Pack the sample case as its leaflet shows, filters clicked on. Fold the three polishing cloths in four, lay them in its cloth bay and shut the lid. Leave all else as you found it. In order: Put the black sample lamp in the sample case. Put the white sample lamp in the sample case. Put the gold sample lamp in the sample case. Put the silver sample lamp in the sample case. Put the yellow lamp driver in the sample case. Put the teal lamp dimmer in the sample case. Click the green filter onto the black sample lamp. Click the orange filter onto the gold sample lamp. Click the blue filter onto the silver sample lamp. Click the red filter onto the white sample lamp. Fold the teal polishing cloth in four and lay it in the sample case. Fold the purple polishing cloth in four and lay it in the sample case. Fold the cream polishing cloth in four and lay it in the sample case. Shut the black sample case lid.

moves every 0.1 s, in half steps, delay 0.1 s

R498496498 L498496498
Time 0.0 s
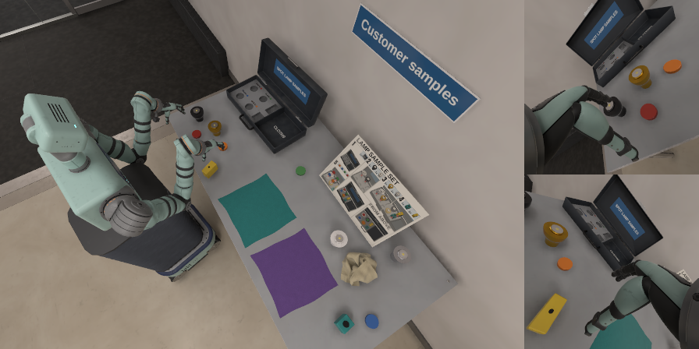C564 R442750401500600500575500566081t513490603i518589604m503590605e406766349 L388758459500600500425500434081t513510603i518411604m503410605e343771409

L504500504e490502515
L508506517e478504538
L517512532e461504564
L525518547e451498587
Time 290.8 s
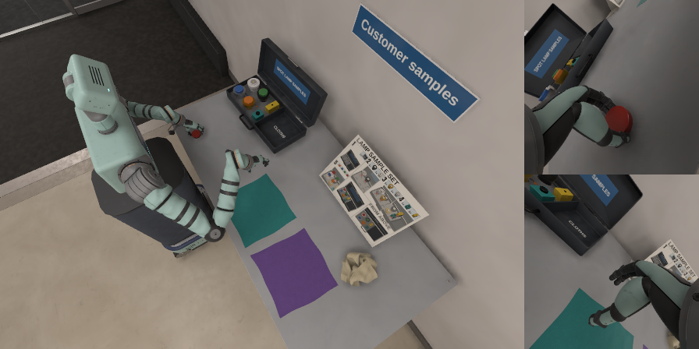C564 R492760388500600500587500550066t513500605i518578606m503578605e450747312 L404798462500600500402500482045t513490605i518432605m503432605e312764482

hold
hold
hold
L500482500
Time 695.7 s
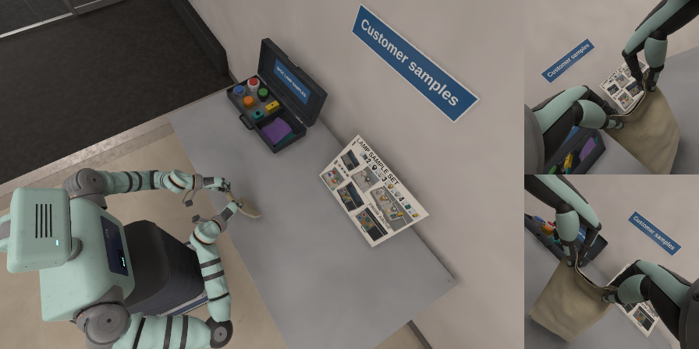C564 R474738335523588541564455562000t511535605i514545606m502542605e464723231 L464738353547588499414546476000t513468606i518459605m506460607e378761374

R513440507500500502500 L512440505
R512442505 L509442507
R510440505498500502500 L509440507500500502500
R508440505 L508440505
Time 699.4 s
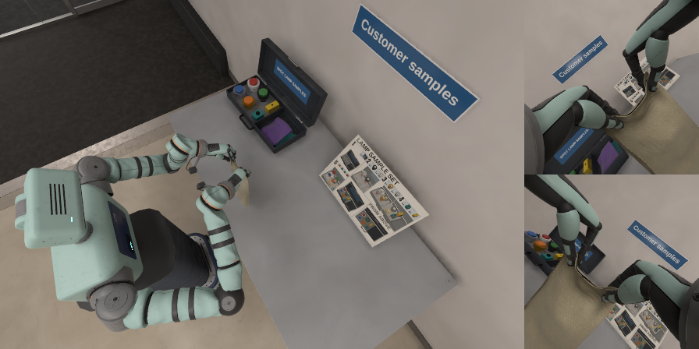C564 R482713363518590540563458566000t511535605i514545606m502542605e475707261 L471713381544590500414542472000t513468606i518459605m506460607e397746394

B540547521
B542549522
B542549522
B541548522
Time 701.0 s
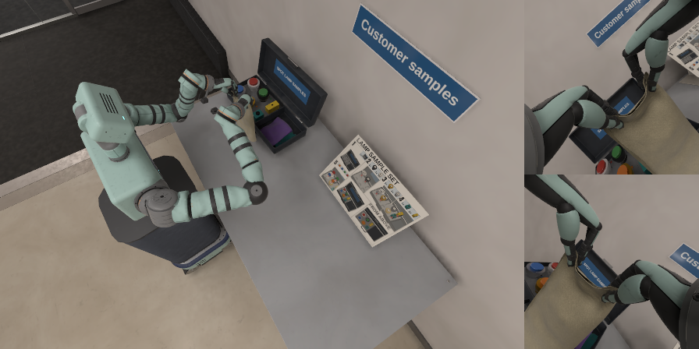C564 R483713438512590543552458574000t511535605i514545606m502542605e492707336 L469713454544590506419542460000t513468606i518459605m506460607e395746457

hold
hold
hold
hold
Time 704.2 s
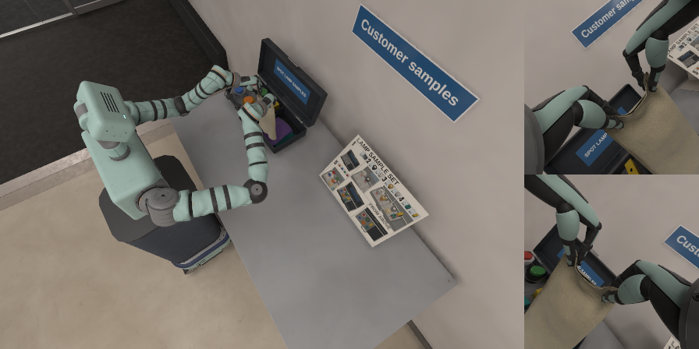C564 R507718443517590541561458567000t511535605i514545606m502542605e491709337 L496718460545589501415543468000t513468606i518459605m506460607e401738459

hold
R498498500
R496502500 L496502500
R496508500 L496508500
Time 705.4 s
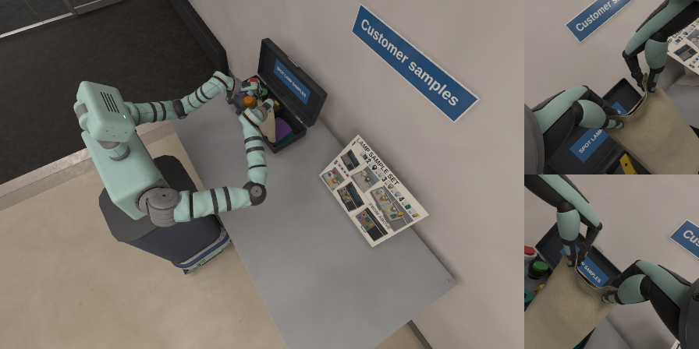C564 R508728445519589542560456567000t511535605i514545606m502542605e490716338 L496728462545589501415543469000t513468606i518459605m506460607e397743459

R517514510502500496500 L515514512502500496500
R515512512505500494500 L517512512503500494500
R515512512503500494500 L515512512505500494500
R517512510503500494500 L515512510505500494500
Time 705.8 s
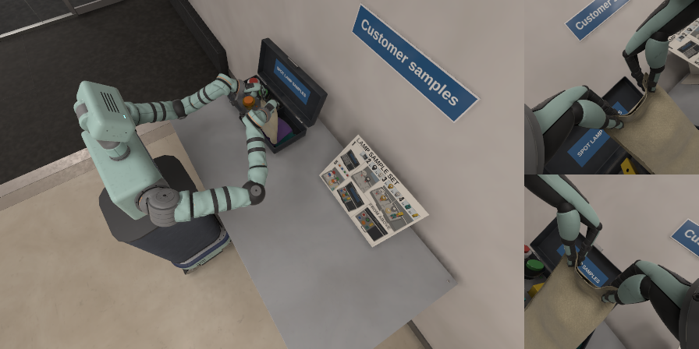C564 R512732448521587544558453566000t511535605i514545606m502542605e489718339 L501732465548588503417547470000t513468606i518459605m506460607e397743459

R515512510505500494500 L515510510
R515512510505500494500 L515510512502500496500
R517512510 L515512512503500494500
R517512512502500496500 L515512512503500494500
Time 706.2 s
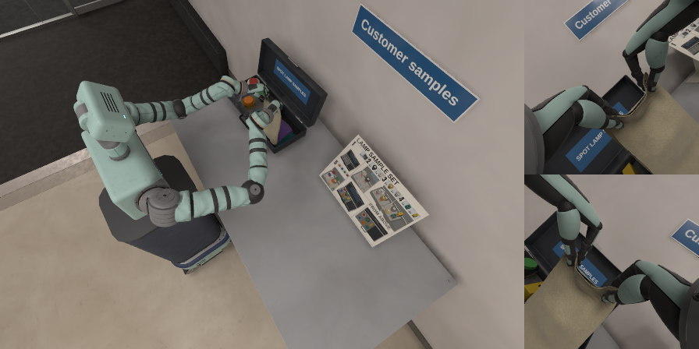C564 R517735450524586546557449565000t511535605i514545606m502542605e488720341 L505735467551586505418550471000t513468606i518459605m506460607e397743459

R515510512503500494500 L515512510505500494500
R515512510503500494500 L515512510
R515512510505500494500 L515512510502500496500
R515512510 L515512510503500494500
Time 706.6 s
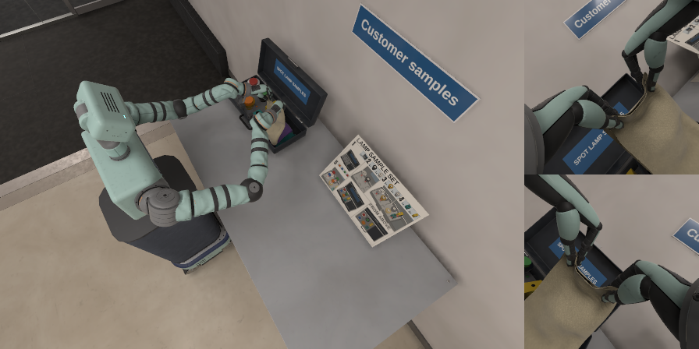C564 R521738453527583548555446564000t511535605i514545606m502542605e486722344 L509738470554584507420553473000t513468606i518459605m506460607e398742458

R515512510502500496500e494500515 L515514512503500494500
R515512510503500494500e494500515 L515514512502500496500
R515514510503500494500 L513514509502500496500
R515514510504500496500 L513514509504500496500
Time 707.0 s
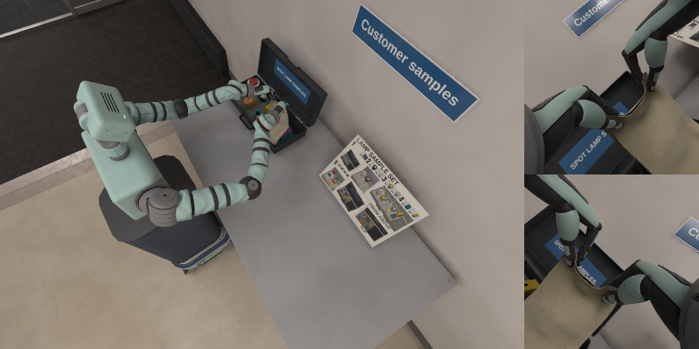C564 R525742456530582549553443563000t511535605i514545606m502542605e485723346 L513742473556582509422556474000t513468606i518459605m506460607e399741458

R513514509504502496500 L513512509505500494500
R513514509502502496500 L515512510
R513514509502500496500 L515514510502500496500
R513514509502500496500 L513516509502500496500
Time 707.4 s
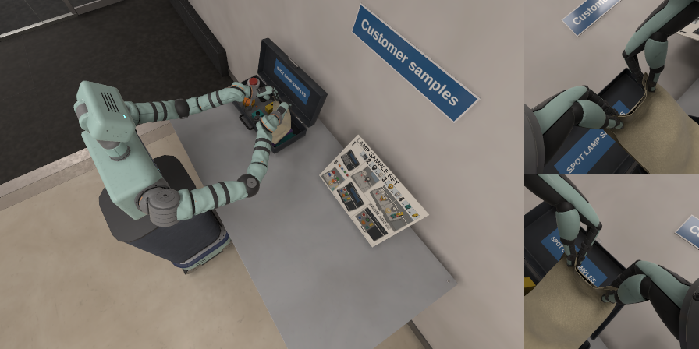C564 R528746459532580551552440561000t511535605i514545606m502542605e483724350 L517746475559580511423559475000t513468606i518459605m506460607e401740457

R513516509502500496500 L513516507
R515514510 L513514507502500496500
R515514508502500496500 L513514509
R513516507 L513516511
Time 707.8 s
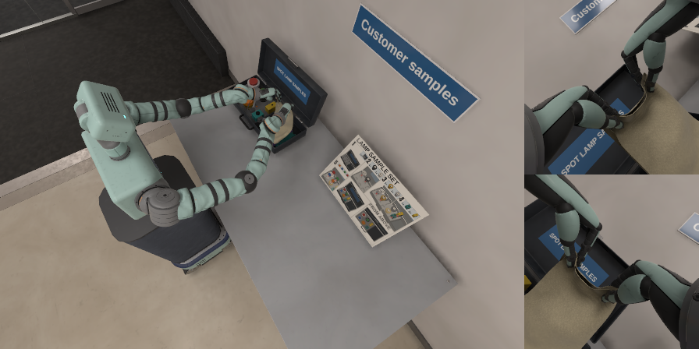C564 R532750461534578552550438560000t511535605i514545606m502542605e480725354 L520750478560579512425561476000t513468606i518459605m506460607e404737456

R513516507 L511516509502500498500
R511516509502500496500 L511516507502500496500
R511516507 L512516505
R510516505 L508518505502500498500
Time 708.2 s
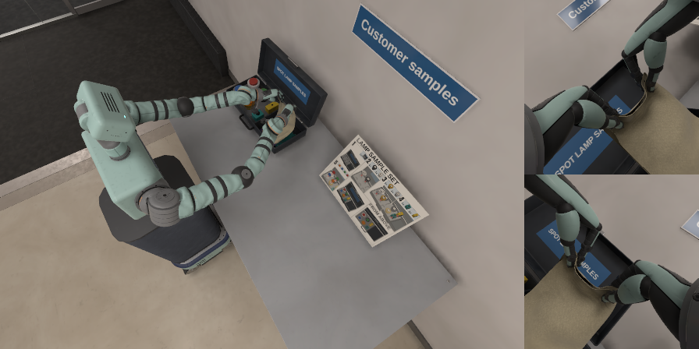C564 R536755464535577553549436560000t511535605i514545606m502542605e476726360 L524755480562578512426563477000t513468606i518459605m506460607e407733454

R508514505502500498500 L506514505
R504514502 L502512504500500498500
R500508500 L500506502
R496502498 L498502498
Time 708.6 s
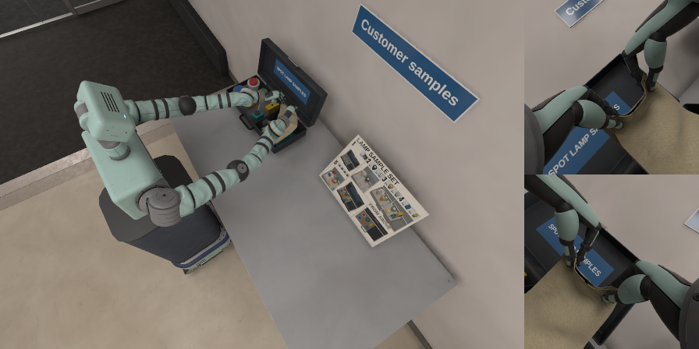C564 R537758465535576554548436559000t511535605i514545606m502542605e472725366 L526758482563577513427564477000t513468606i518459605m506460607e410729453

R496498496
hold
L494496495
hold
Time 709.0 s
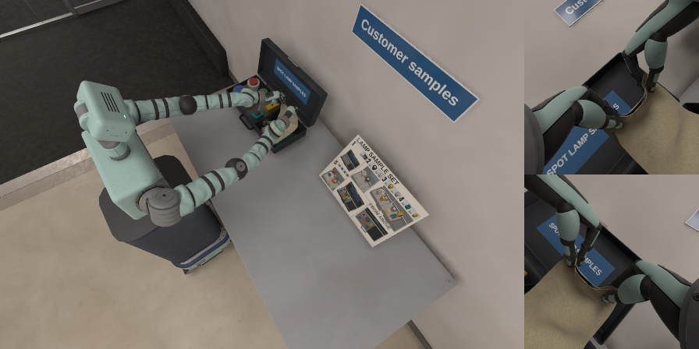C564 R538759465536576554548435559000t511535605i514545606m502542605e471725367 L526759482563577513426564477000t513468606i518459605m506460607e411728452

hold
hold
L492494495
R495498493 L492496495
R493502491 L493500493500498500500
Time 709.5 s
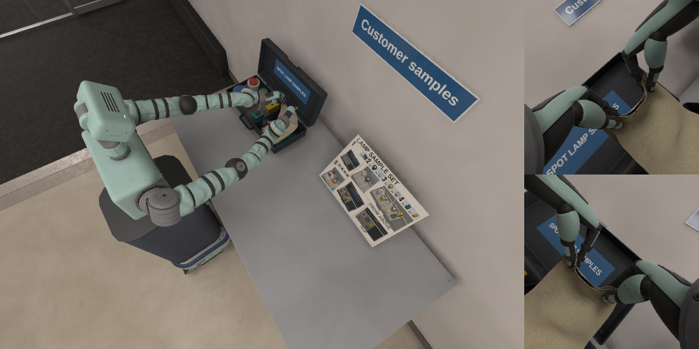C564 R538759465536576554548435559000t511535605i514545606m502542605e471725367 L526759482563577513426564477000t513468606i518459605m506460607e411729453

R491506489498500500500 L491506491
R491510487 L487512489
R489514487498502502500 L485514488500500502500
R485514486498502504500 L485514488498500504500
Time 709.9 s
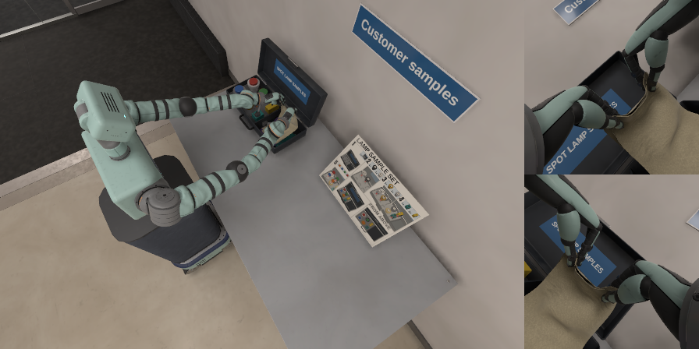C564 R537762464536577553549436560000t511535605i514545606m502542605e472728364 L525762481562577513426563477000t513468606i518459605m506460607e409733452

R483514486495500506500 L483514488498500504500
R483512486495500506500 L481514486498500504500
R484510484495500506500 L482512484495500506500
R480510484495500506500 L480512484495500508500
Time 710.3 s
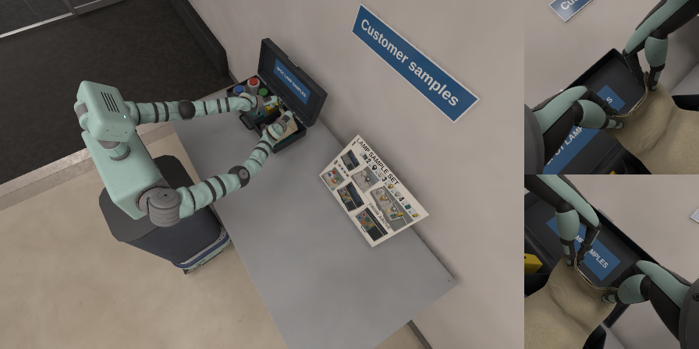C564 R534765461533580550552440561000t511535605i514545606m502542605e475731359 L522766478560579512424560475000t513468606i518459605m506460607e406738451

R482510484497500506500 L479512486495500506500
R481512486497498508500e509498487 L479510486495500506500
R481512486495498508500e511494487 L481510486495500506500
R481510486495500508500e507498489 L481512486495500508500
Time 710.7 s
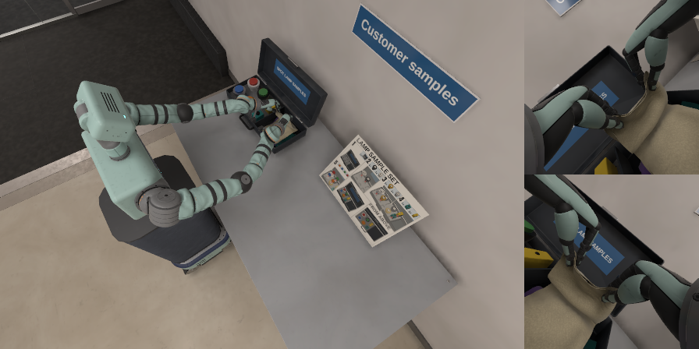C564 R530769458529583548554444563000t511535605i514545606m502542605e477732355 L518769476556583509422556473000t513468606i518459605m506460607e403743451

R481512486495500506500e505502488 L481512486495500508500
R481510486495500506500 L481512486495500506500
R481510486495500508500 L481512486497500506500
R481510486495500508500 L481510486497500508500
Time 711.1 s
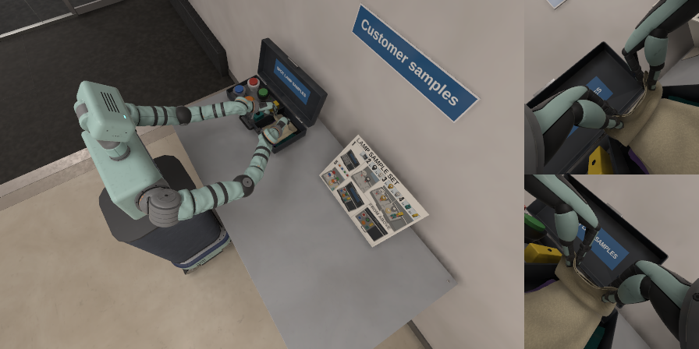C564 R526772456525586545557449565000t511535605i514545606m502542605e479733351 L514773473552585506419551471000t513468606i518459605m506460607e400747451

R481510486495500508500 L481510486495500508500
R481510486495500506500 L481512486495500506500
R481510486495500506500 L481512488495500506500
R481510486495500506500 L481510488495500506500
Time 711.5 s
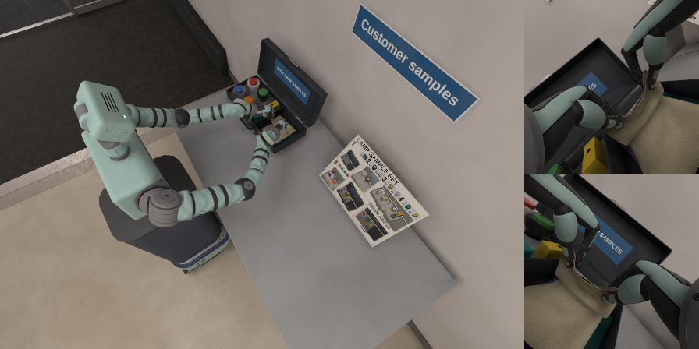C564 R523775453520588542559455566000t511535605i514545606m502542605e479734348 L511776470547588503417546469000t513468606i518459605m506460607e397750450

R481510486495500506500 L481510488495500506500
R481510486497500506500 L481510486497500506500e491504507
R481510486497500506500 L481512486497500506500e489502511
R481510486495500506500 L481512488495500506500e489504509
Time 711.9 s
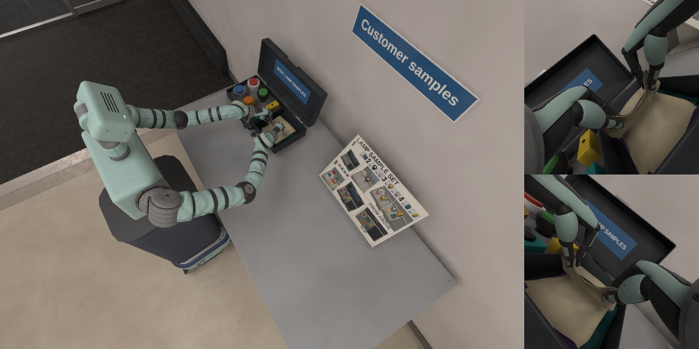C564 R519778450517590540561459567000t511535605i514545606m502542605e480736345 L507779467543590501415541468000t513468606i518459605m506460607e394752451

R481508488 L481510488496502504500e491504505
R485508488498500504500 L483508488498502504500e492504501
R487504491498500504500 L487504491498500504500
R491502493 L491502493
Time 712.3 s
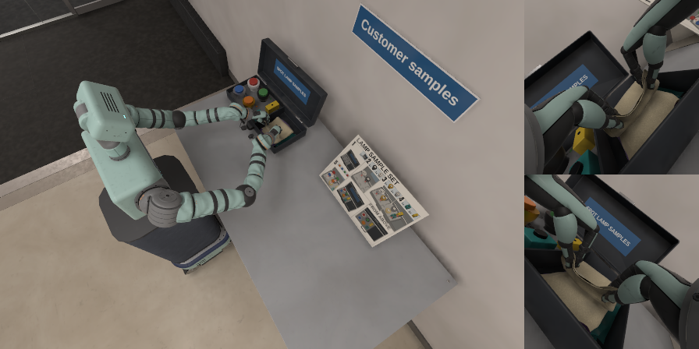C564 R516781448514592538563463568000t511535605i514545606m502542605e480737343 L504782465540591498413538467000t513468606i518459605m506460607e392754451

R494500495 L494500495500500502500
R496498498
hold
R498496500500500502500
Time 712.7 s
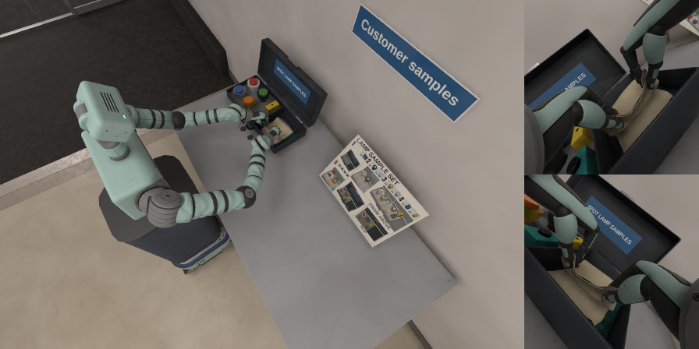C564 R515781447513592537563463569000t511535605i514545606m502542605e480737342 L503783464539592498413537467000t513468606i518459605m506460607e392754451

hold
hold
R498498500 L498498502
R500502500498498500500 L500502502498500502500
R502504502498498502500 L504504502
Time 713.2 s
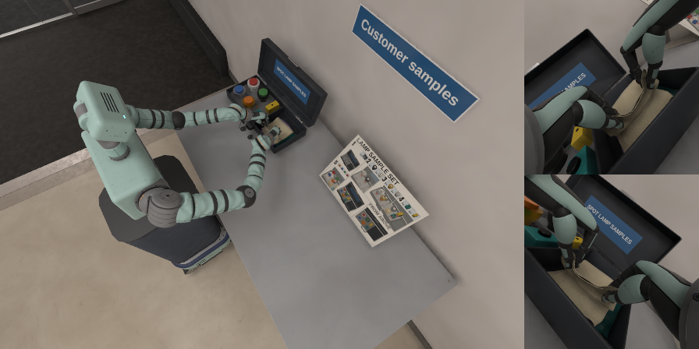C564 R515782447512592537563464569000t511535605i514545606m502542605e480737343 L503783465539592498413536467000t513468606i518459605m506460607e392754451

R504506502498500504500 L504506504498500504500
R502504502498500504500 L502504504498500504500
R502502500498500504500t503520492 L500502502496500504500m498508495
Rt503515495i503489496m501497498 L498498500498500504500t501482494i499508496m497504496
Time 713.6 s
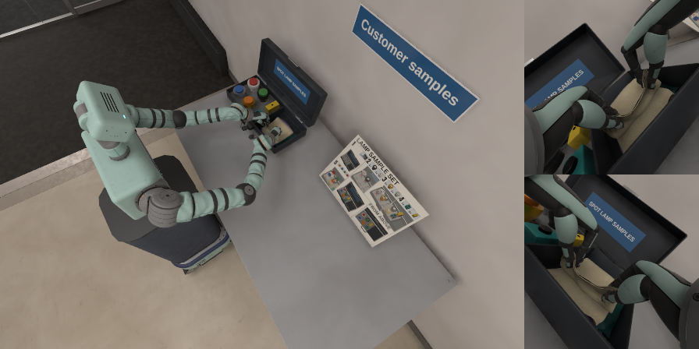C564 R516783448510593535564467570000t511535605i514545606m502542605e480735345 L504785465537593496412533466000t513468606i518459605m506460607e394752451

R496496498498500502500t502506497i503494498m501499499 L496496498498500504500t500489496i499504498m497502497
R494496497498500504500t501495499i502504499m501507500 Lt500500498i500495500m498494498
Rt500499499i501499499m501502500 L496496498500500502500t500496498i500498500m500498499
R498496498498500502500t500494499i501505499m501508500 L496496498498500504500t501500498i500492500m500492500
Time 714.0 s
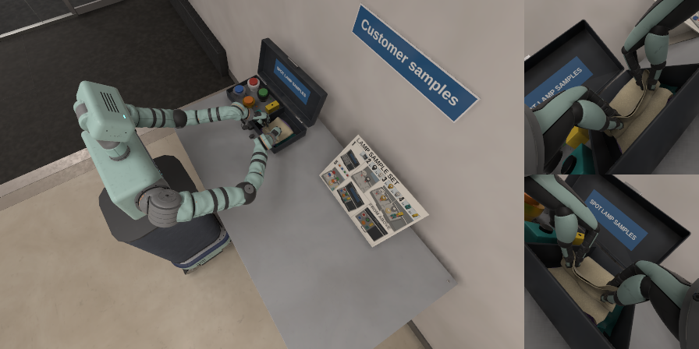C564 R515784448507594534564470570000t513533605i517546605m503545605e480735346 L504785465535594494411531466000t512469606i517458605m503457605e394751451

R496496498498500504500t500497500i501502500m500502500 Lt501497498i500494499m500498500
R496496498498500504500t500492500i500508500m500507500 L496496498498500504500t501504498i500489497m500494500
R496496498498500504500t500497500i500503500m500502500 Lt500502499i500495499m500498500
R496496498498500504500t500493500i500507500m500507500 L496496498498500504500t500508501i500493501m500493501
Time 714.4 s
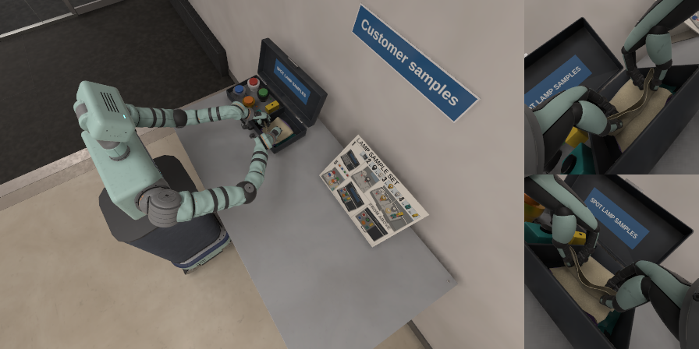C564 R515784448505595532565472571010t513528605i518551605m503551605e481733346 L503785465532594492410528465005t513469603i517450604m504452605e395751452

R496494498498500504500t500498500i500502500m500502500 Lm500495500
R496492496498500504500t500493500i500507500m500507500 L496494498498500504500t500510501i500492501m500490500
R494492495495500506500m500506500 L494492497495500506500
R492490497495500506500m500505500 L494488495495500508500
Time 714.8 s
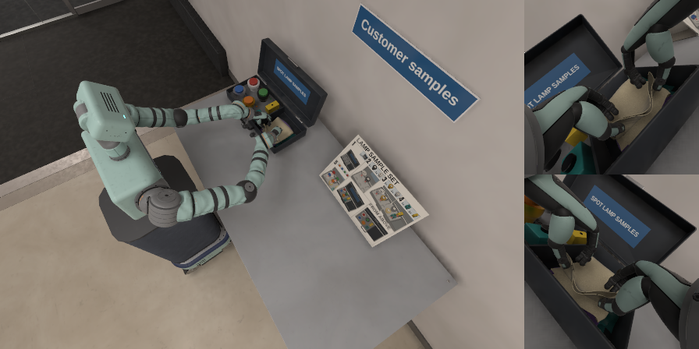C564 R515783447502595530566476571021t512523605i518556605m503556605e481732346 L503785465529595490410524465021t513477605i517443605m504444605e396750452

R492486495495500508500 L492484495495500508500
R492484495495500508500 L492484495495500506500
R492484495495500506500 L492486497497500506500t500501500
R492484495498500504500 L492486495498500504500
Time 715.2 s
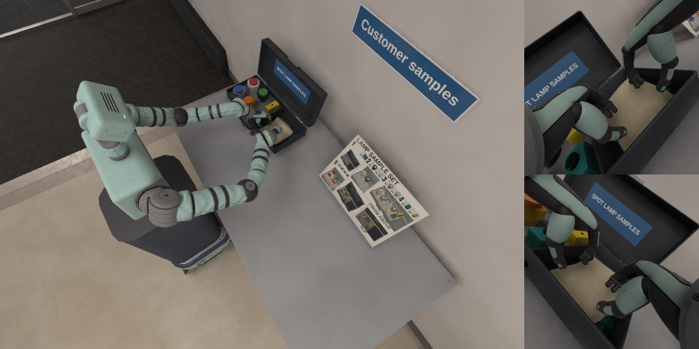C564 R513781446497596527567482572027t512520604i518559605m503560605e482729346 L502782464525596487409518464028t513480605i518440605m503440605e396749452

R492486495 L492484495498500502500
R492486495500500502500 L492486497498500502500
R494486495498500502500 L494486497
R494484497498500502500 L494484495500500502500
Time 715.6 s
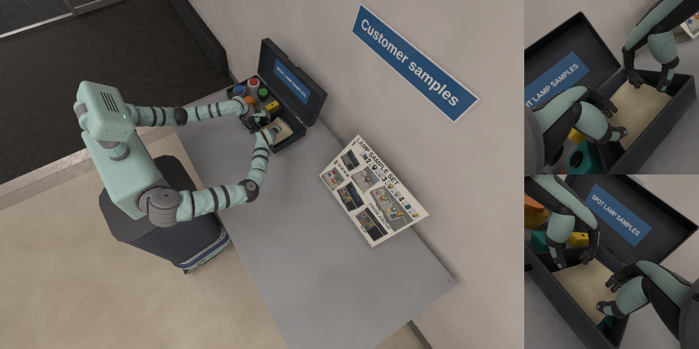C564 R512778446495597526567484572027t512519604i518559605m503560605e483728345 L501780463523596486408516464028t513481604i518440605m503440605e396749453

R494486497 L494484495500500504500
R494486495500500502500 L494486497
R494488497 L496488498
R496490498 L496490498498500500500
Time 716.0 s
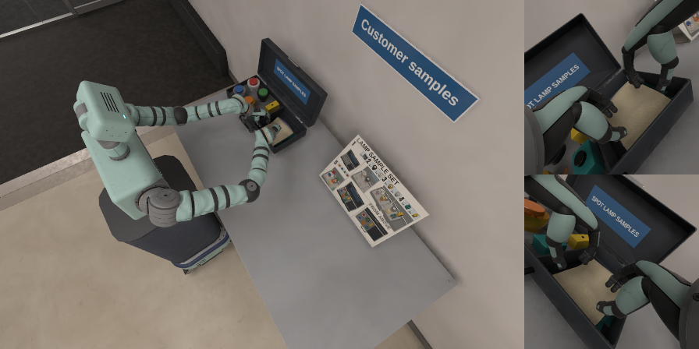C564 R512776445494597525567486572027t512519604i518559605m503560605e484727345 L500778463521597485408514464028t513481605i518440605m503440605e396748453

R496492498
R498494498498500500500
L498496498
hold
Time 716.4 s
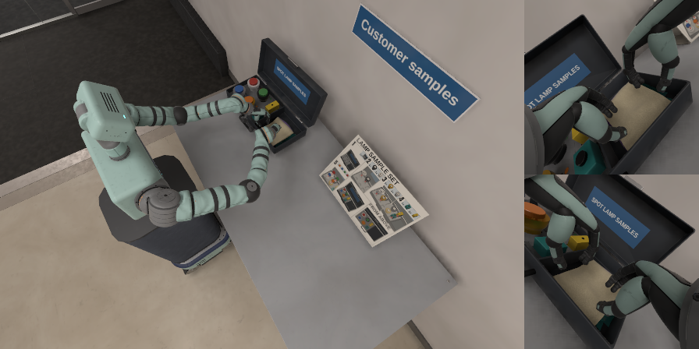C564 R512775445494597524567486573027t512519604i518559605m503560605e484727345 L500777463521597484408514463028t513481604i518440605m503440605e396748453

hold
R494488495 L494486497
R491478493e507488493 L488476497
R487468489502500500500e511484487 L483464494
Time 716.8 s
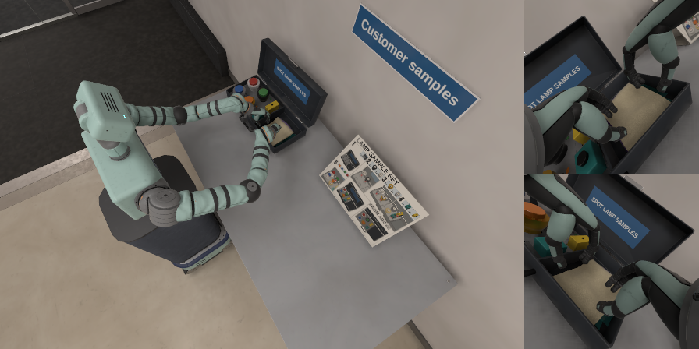C564 R511773444494597524567486573027t512519604i518559605m503560605e485726344 L499775462521596484408514463028t513481605i518440605m503440605e396749454

R484460484 L479456494502502500500
R482458478 L473452493
R482458476t500497500i500503500m500502500 L469454493t500502500i500498500m500498500
R481462474502500500500 L467458492
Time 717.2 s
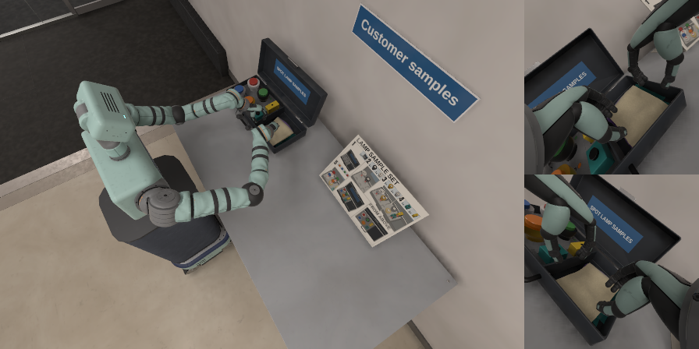C564 R508765440494597525568485572028t512519604i518560605m503560605e488722338 L494765461521597485408515464029t513481604i518440605m503440605e393750456

R479466472502500498500m500502500 L466462494500500498500t500503500i500498500m500498500
R479466468t500497500i500503500m500503500 L462464494502500498500t500503500i500497500m500497500
R479466466500500498500 L458466494i500498500m500498500
R478470461t500496500i500504500m500504500 L456468495500500498500t500504500i500496500m500496500
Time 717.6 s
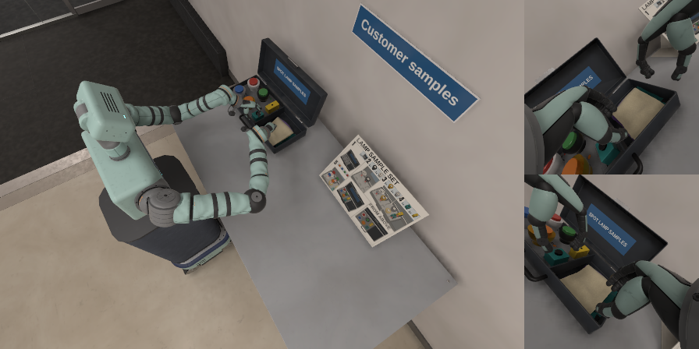C564 R504758434496596526568483572035t512516604i518563605m503563605e490720330 L486758460522597486408516464035t512484604i518437605m503437605e388752458

R478472457502500498500i500502500m500502500 L454470497t500502500i500498500m500498500
R479472455t500495500i500504500m500504500 L452474497502500498500t500505500i500496500m500496500
R479476455t501498500i500502500m500502500 L450476497t500502500i500498500m500498500
R480480458500498498500t501496500i500504500m500504500 L452480499t500505500i500496500m500496500
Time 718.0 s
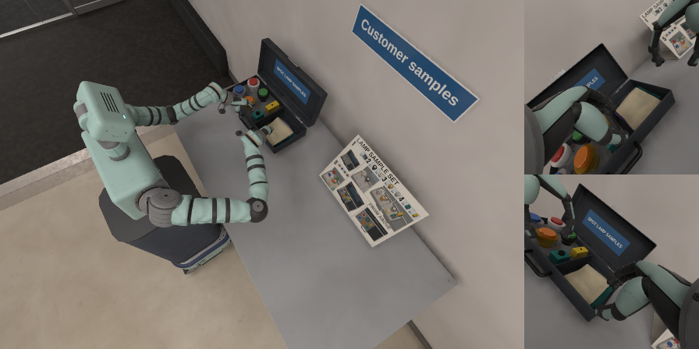C564 R499753424497596528567482572043t512512604i518567605m503567605e492718321 L476752459524596487408518464042t512488605i518433605m503433605e382755460

R484484462t500498500i500502500m500502500 L458486500500502498500t500502500i500498500m500498500
R489488471t500497500i500503500m500503500 L470490499t500503500i500497500m500497500
R492492481500500500500 L480494500500500500500
R495496491 L490496499
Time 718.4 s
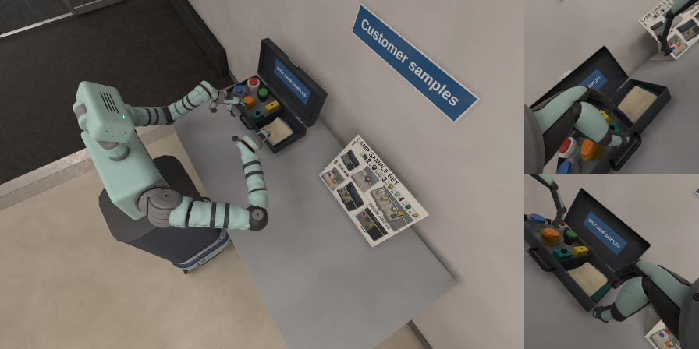C564 R497751418498596528567481572049t513509604i518570605m503570605e492716314 L469750459525596488408519465048t512491605i518430605m503430605e377756461

R496496498t500499500
hold
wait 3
L496496502
B500500499
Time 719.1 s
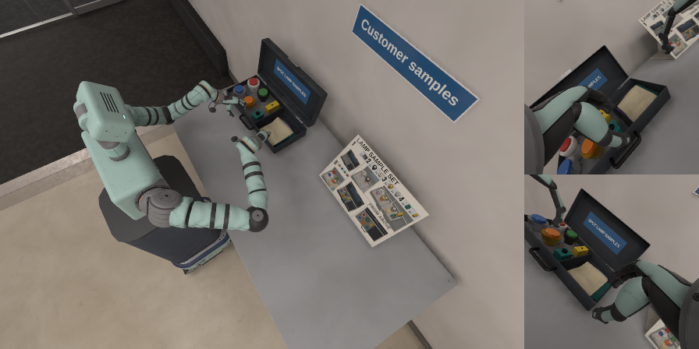C564 R497750417497596528567481572050t513508604i518570605m503570605e492716314 L469750459525596488408519465049t512491605i518430605m503430605e377756461

L494498503500498500500 B500500497
L491498505 B500500496
L491496505500498500500 B500500495
L489496507500498500500 B500501493
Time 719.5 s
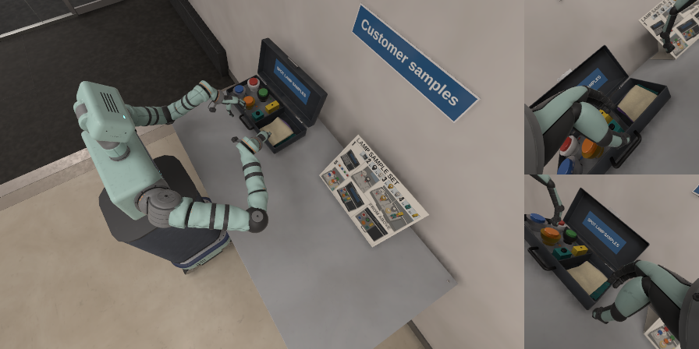C564 R497750416498596528567481571050t513508604i518570605m503570605e491716313 L468750459525596488408519465049t512491605i518430605m503430605e377757462

L487498511500496500500 B500501491
L485498512500496500500 B500500490
L485496512500496500500 B500500489
L483496512500494500500 B500501488
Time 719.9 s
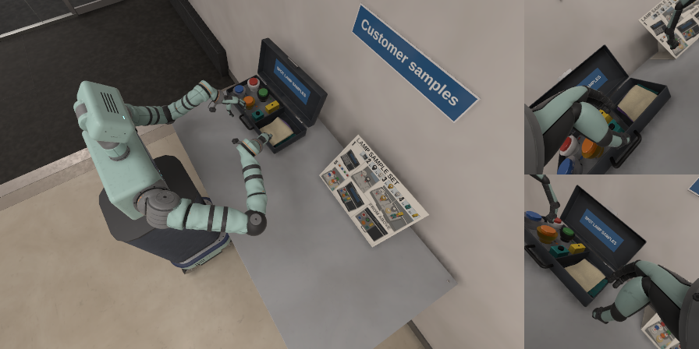C564 R498750413498596528569481570050t513508604i518570605m503570605e490716309 L468750460525596487408519465049t512491605i518430605m503430605e377757463

L480498516500494500500 B499501487
L478498518500494500500 B499500486
L476496518500494500500 B500500485
L478496518500494500500 B500501483
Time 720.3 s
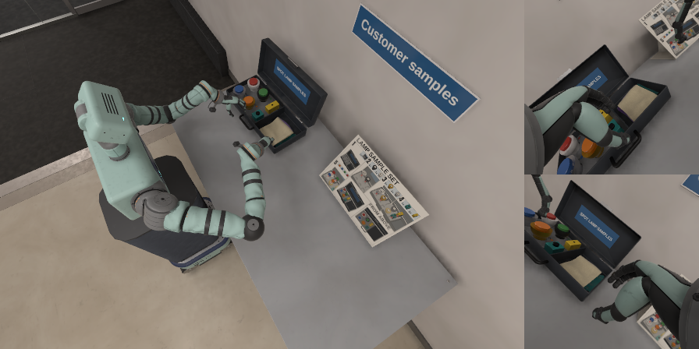C564 R500750408500596528572481567050t513508604i518570605m503570605e487716305 L468750459525596487409519464049t512491605i518430605m503430605e378758464

L478498522500494500500 B500501482
L473498523502492500500 B500501481
L471496523502492500500 B500501481
L471496523500492500500 B499501480
